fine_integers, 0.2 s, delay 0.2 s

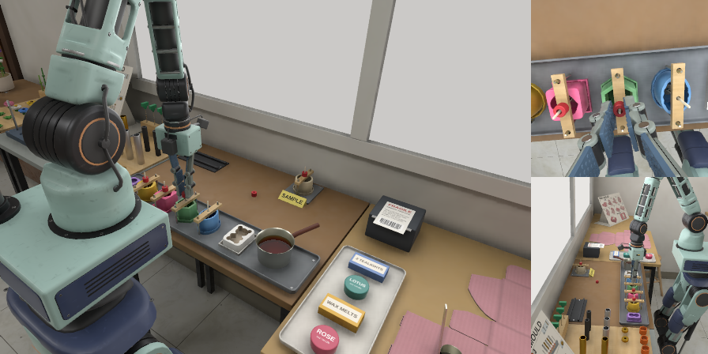R 332 109 96, 0 -1 -100, 18 -98 1, 15. Base. Camera -229 -519 634, 72 47 -52, 56 -83 3
33186,10909,9631,31219,2846,58,1498,0,0,0

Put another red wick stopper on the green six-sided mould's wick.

33191,10907,8502,31218,2829,63,835,0,-12,2
